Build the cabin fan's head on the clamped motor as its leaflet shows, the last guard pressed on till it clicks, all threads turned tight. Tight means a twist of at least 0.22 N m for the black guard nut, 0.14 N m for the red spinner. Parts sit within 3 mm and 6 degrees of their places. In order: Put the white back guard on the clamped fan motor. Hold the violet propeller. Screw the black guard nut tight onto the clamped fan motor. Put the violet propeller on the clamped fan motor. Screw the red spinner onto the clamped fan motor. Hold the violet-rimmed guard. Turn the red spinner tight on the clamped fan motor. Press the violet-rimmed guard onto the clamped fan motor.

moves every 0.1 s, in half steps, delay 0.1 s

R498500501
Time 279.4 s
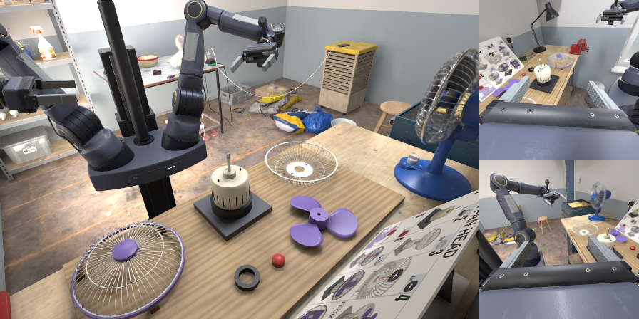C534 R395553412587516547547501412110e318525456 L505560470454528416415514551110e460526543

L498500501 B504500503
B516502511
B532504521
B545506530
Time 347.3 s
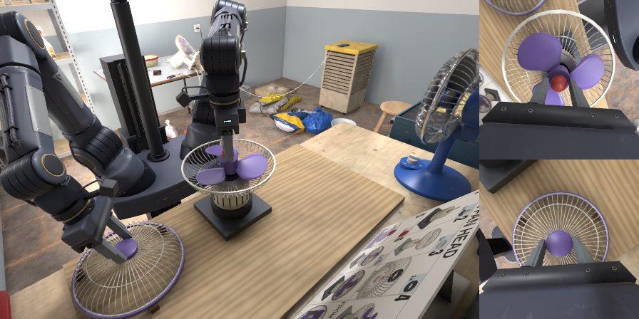C534 R434618342537593506515500401051e383520397 L490588387500600500474500597039e491522465

L500500503500378500500
L500500503500374500500
L500498503500386500461
L500498503500424500500
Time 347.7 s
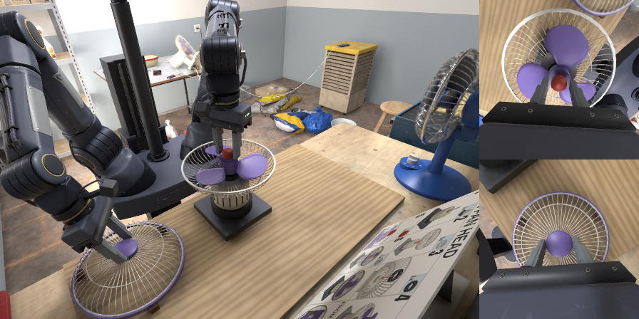C534 R434618342537593506515500401051e383520397 L490589387500600500408500540039e487521465

hold
hold
hold
hold
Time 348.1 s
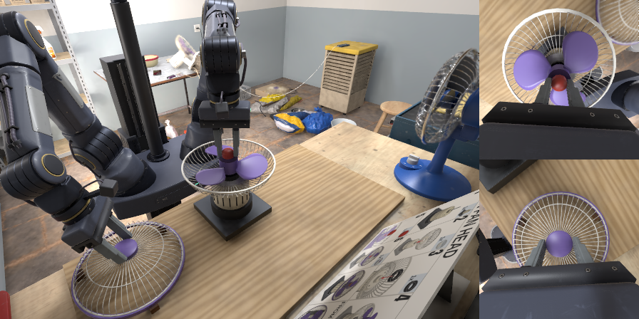C534 R434618342538593506515500401051e383520397 L490588387499600500400499507029e485521465

hold
hold
L501500502500550500500
L500500503500600500500
L500500503500624500500
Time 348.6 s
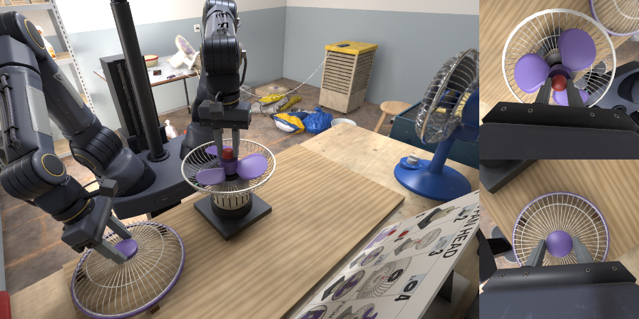C534 R434618342538592506515500401051e383520397 L490588387500600500405499531028e486521465

L500500503500622500500
L500500503500624500500
L500500503500624500500
L498500504500624500500
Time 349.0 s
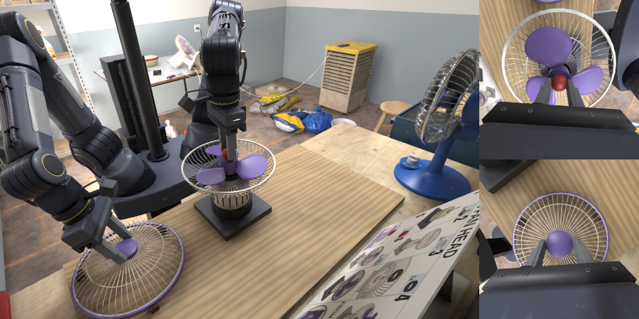C534 R434618342537593506515500401051e383520397 L491588387500600500464500593028e490522465

L498500504500624500500e527508499
L498500504501626502500
L498500504501624502500
L496500505501624502500
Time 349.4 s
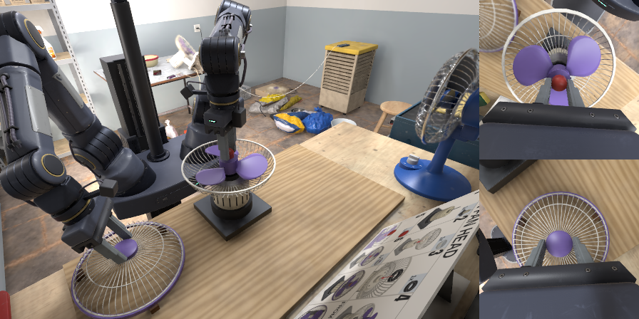C534 R434618342537593506515500401051e383520397 L491588387500600500552500586028e495523465

L498500507501622502500
L498500507501624502500
L499500506501626502500
L501500507501626502500
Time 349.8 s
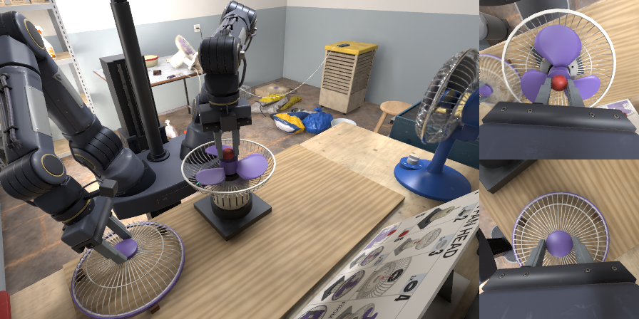C534 R434618342538593506515500401051e383520397 L490589386500600500600500502028e500525465

L501500507501624502500
L501500507501624502500
L501500507503622500500
L502500506503622500500
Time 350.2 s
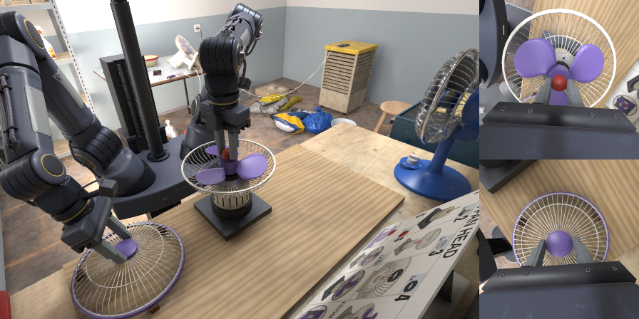C534 R434618342538592506515500401051e383520397 L490589386500600499571500430028e503527464

L502500506500622500500
L502500506500624500500e528518494
L504500505502624499500
L504500505500622500500
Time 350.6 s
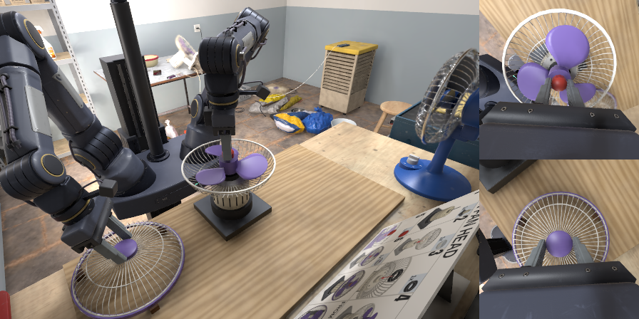C534 R434618342538593506515500401051e383520397 L490589387500600500490500401028e507530464

L502500503500622500500
L502500503500626500500
L502500503500626500500
L502500503500624500500
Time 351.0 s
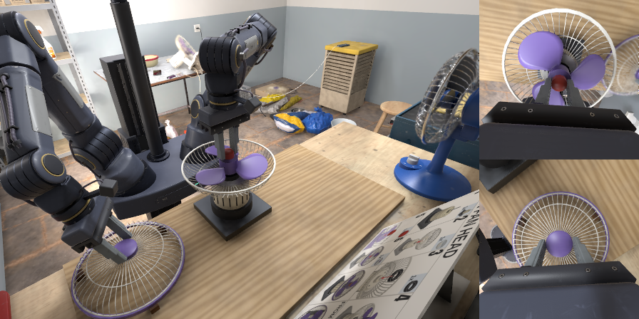C534 R434618342537593506515500401051e383520397 L490589387500600500416500445028e512533462

L501500502500616500511e527526486
L501500502500574500500
L501500502500530500500
hold
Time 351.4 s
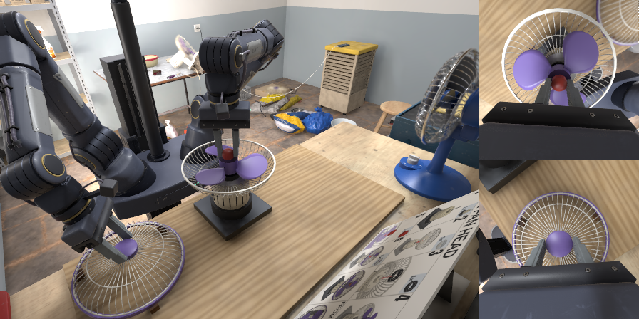C534 R434618342537593506515500401051e383521397 L490589387500600500400500509028e517538460

hold
hold
L497498502500492500500
L497498502500450500500
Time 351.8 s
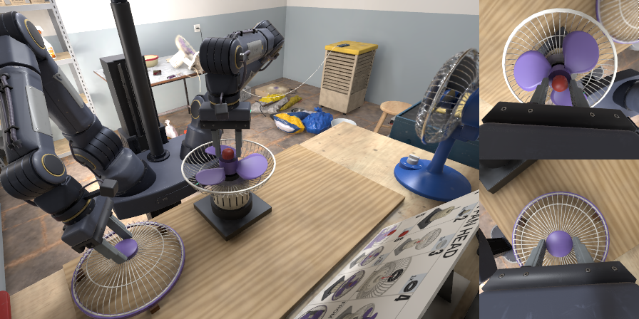C534 R434618342537593506515500401051e383521397 L491589387500600501400500509039e517538460

L500498503500404500500
L500498503500380500500
L500498503499376498500
L500498503499378498500
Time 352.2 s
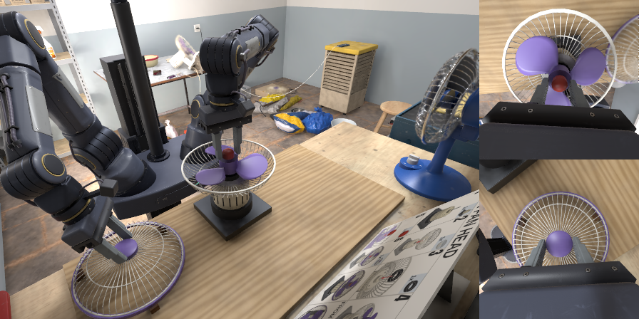C534 R434618342537593506515500401051e383521397 L491589387500600501417500444039e514534461

L500498503500378500500
L500498503500374500500
L498500501500376500500
L498500501500376500500e484490502
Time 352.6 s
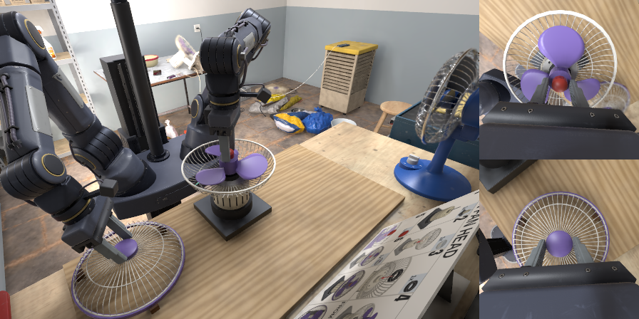C534 R434618342537593506515500401051e383521397 L491589387500600500493500400039e508530463

L500498503500378500500
L500498503500378500500
L500498503502376499500
L500498503502376499500
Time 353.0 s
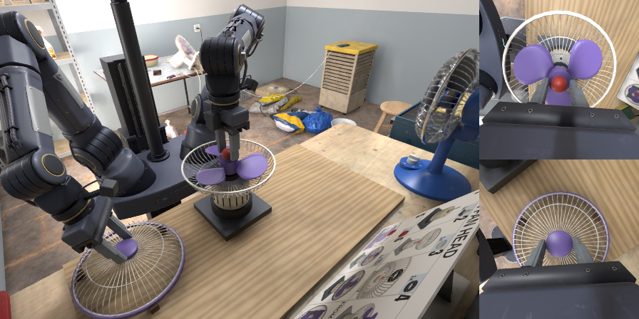C534 R434618342537593506515500401051e383520397 L490589387500600500573500432039e504528464

L500498503500376500500
L500500503500378500500
L500500503500376500500
L500498503499376498500
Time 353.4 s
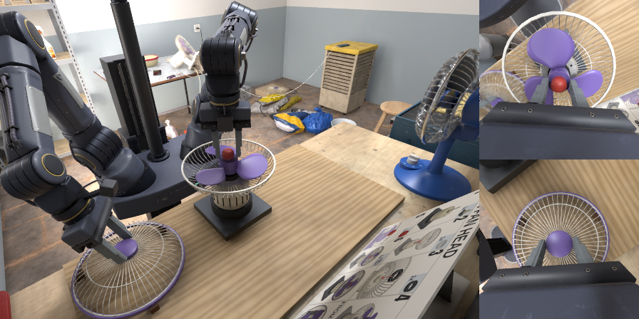C534 R434618342538593506515500401051e383520397 L491589387500600501599500514039e499525465

L500498503499374498500
L500498503500376500500
L498498501500374500500
L500498503500376500500
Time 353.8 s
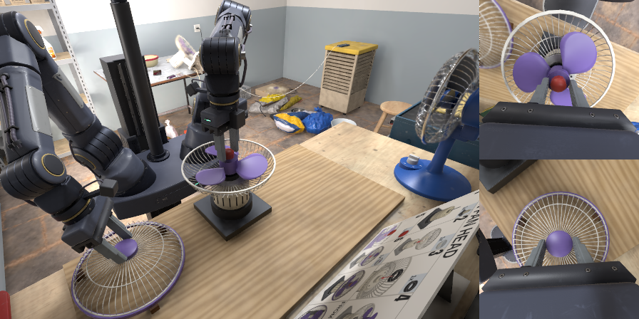C534 R434618342538593506515500401051e383520397 L491589387500600500549500587039e495524465

L500500503500378500500
L500500503500376500500
L500500503500376500500
L500498503500378500500e489498499
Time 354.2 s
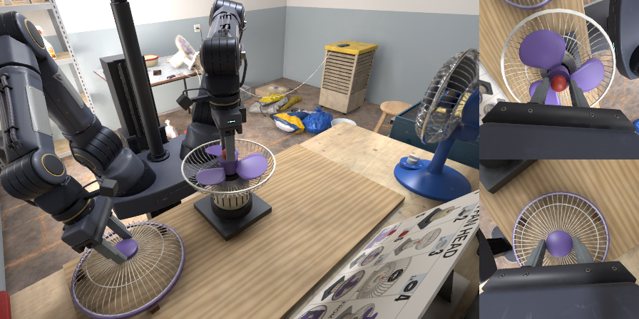C534 R434618342537593506515500401051e383520397 L490589387500600500462500593039e491522465

L500498503500378500500
L500498503499374498500
L500500503500384497461
L500500503500426500500
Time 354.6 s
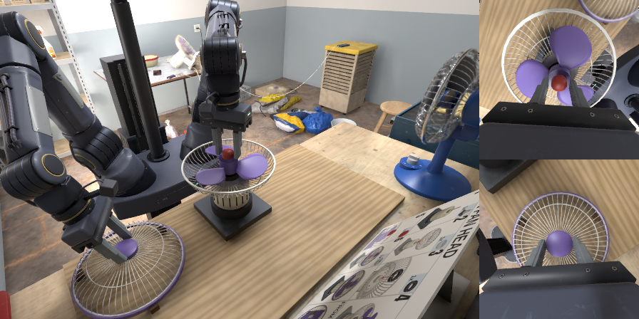C534 R434618342537593506515500401051e383521397 L490589387500600500404500529039e487521465

L498498501500474500500
L500498503
L500498503500500500500
hold
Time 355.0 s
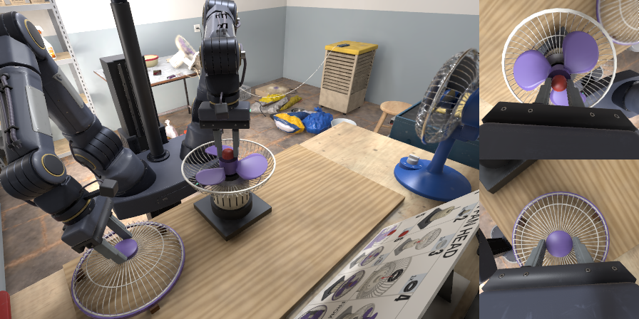C534 R434618342537593506515500401051e383521397 L490589387500600500400500507028e486521465

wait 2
L500500503500550500500
L500500503500600500500
L500500503500622500500
L500500503500624500500
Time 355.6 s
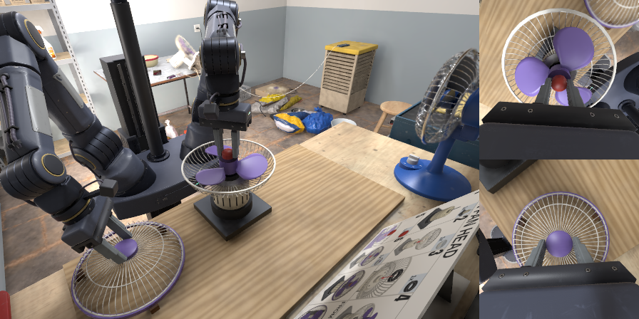C534 R434618342538593506515500401051e383521397 L490589387500600500409500541028e487521465

L500500503498624501500
L500500503500624503500
L498500504501624502500
L498500504500622500500
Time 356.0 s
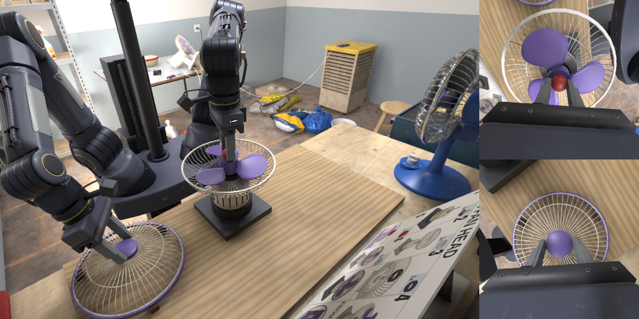C534 R434618342537593506515500401051e383521397 L491589387500600500485500599028e492523465

L498500504500626500500
L498500504500624500500
L499500506501622502500
L499500506501624502500
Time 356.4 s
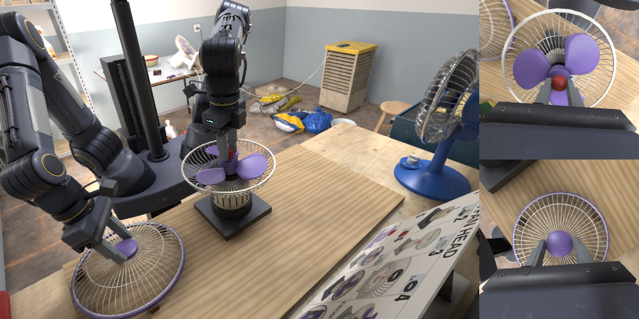C534 R434618342537593506515500401051e383521397 L491589387500600500560500580028e495524465

L499500506500626500500
L499500506500624500500
L499500506501622502500e528512496
L501500507501622502500
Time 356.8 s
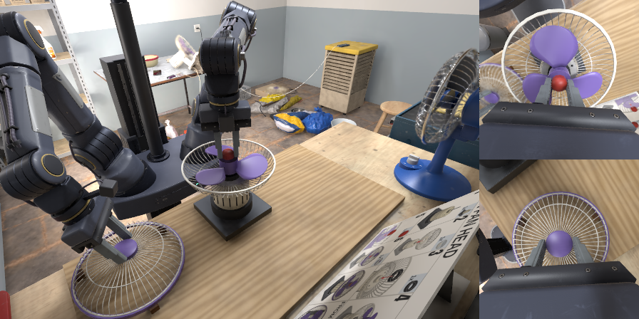C534 R434618342538592506515500401051e383521397 L490589386500600500600500502028e499525465

L501500507500626500500
L502500506502624499500
L502500506502624499500
L502500506500622500500
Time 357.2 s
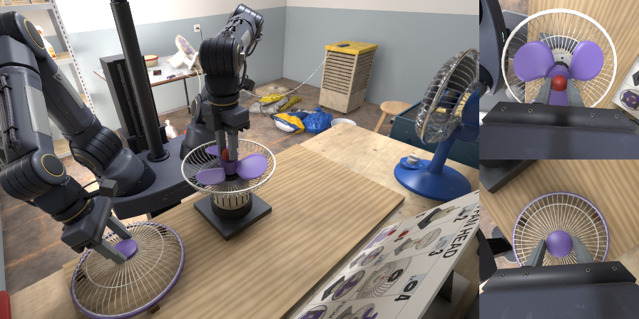C534 R434618342538592506515500401051e383520397 L490589387500600500563500422028e504528464

L502500506500624500500
L502500506500624500500
L502500503500622500500e528520491
L502500503500622500500
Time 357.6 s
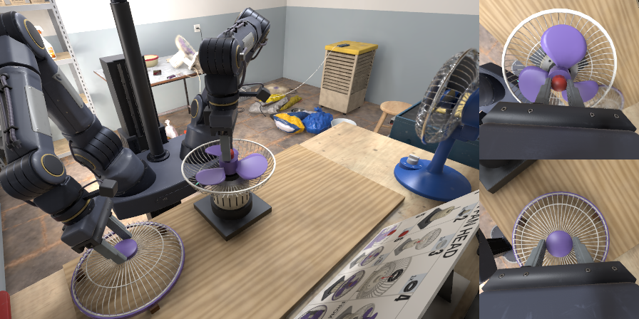C534 R434618342538593506515500401051e383520397 L490589387500600500479500402028e508530463

L502500503500622500500
L502500503500624500500
L502500503500624500500
L501500502500616500511
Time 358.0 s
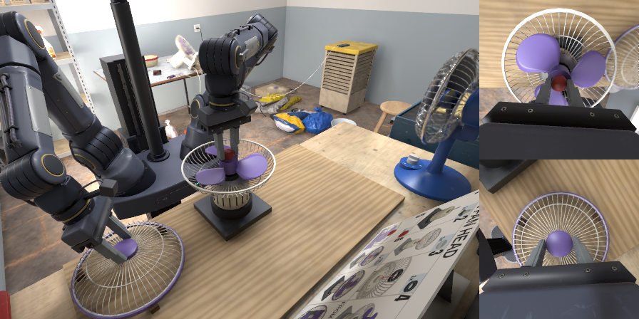C534 R434618342537593506515500401051e383520397 L490589387500600500411500455028e514534462

L500500503500572500500
L500498503500528500500
hold
hold
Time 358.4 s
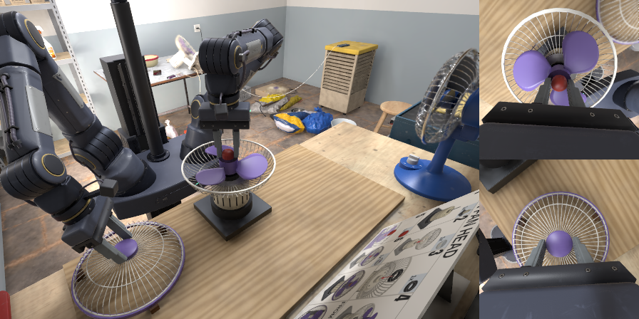C534 R434618342537593506515500401051e383520397 L491589387500600500400500509038e517537460

hold
L500500503500492500500
L500500503500450500500e497496502
L500500503500404500500
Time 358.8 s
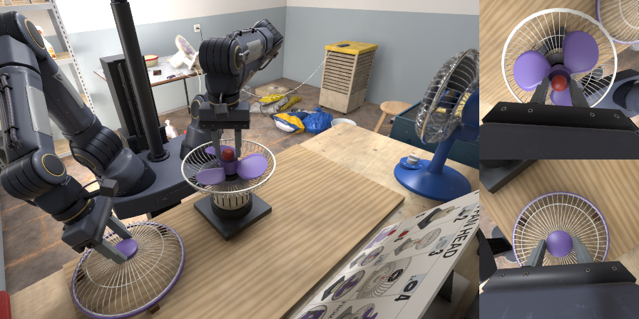C534 R434618342537593506515500401051e383520397 L491589387500600501400500507039e517537460

L498498501500380500500
L498498501499378498500
L500498503499378498500
L500498503500378500500
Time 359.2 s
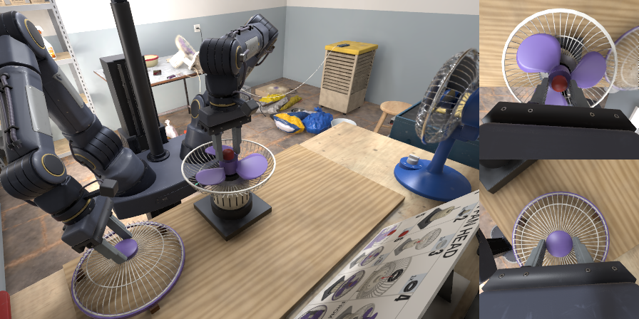C534 R434618342537593506515500401051e383520397 L490589387500600501424500435039e512533462

L500498503500374500500
L498498501500376500500
L500498503500376500500
L500498503500376500500
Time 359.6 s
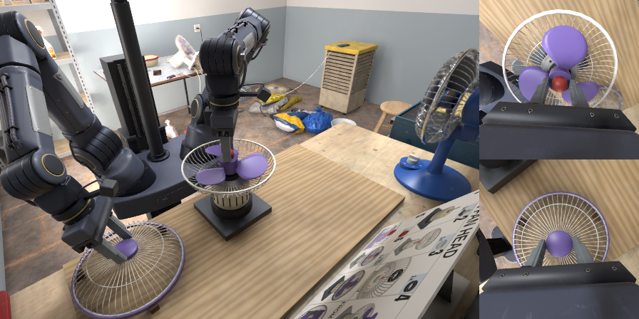C534 R434618342537593506515500401051e383520397 L490589387500600500503500400039e507529463

L500500503500376500500
L500500503502376499500
L500498503502378499500
L498498501500376500500e486494501
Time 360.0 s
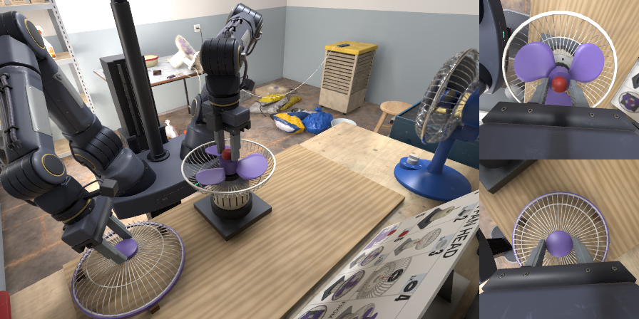C534 R434618342537593506515500401051e383520397 L490589387500600500580501441039e502527464

L501498502499374498500
L500500503500376500500
L500498503500376500500
L500498503500376500500
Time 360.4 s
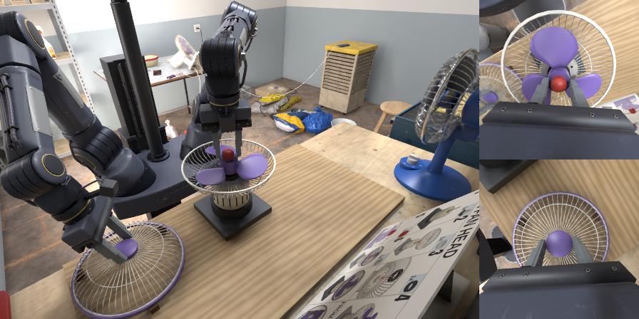C534 R434618342537593506515500401051e383520397 L490589387500600500597500526039e498525465

L500498503500376500500
L500500503500378500500
L500500503500378500500
L500500503500376500500
